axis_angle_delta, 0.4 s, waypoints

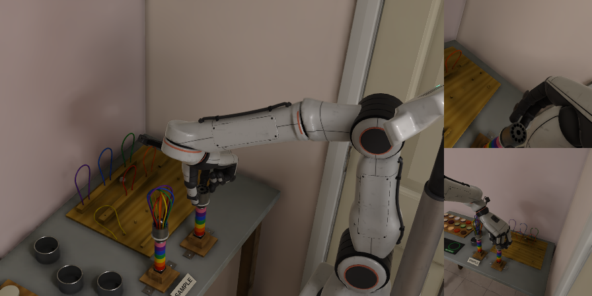R 497 -28 181, -1 0 -100, 4 -100 0, 40, tips 21 36 177, 34 97 178, 9 98 178, -14 57 94, -31 55 84. Base. Camera -148 1135 1395, 36 -69 -63, -86 -50 6

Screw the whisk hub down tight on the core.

position: -0.2 -0.1 0.0; rotation: 0.00 -0.01 1.00 46.5; gripper: 4.0; thumb: 0.0 0.1 0.0; middle: 0.0 0.0 0.0; ring: 0.0 0.0 0.0; little: 0.0 0.0 -0.1
base: 0.1 0.0 0.0
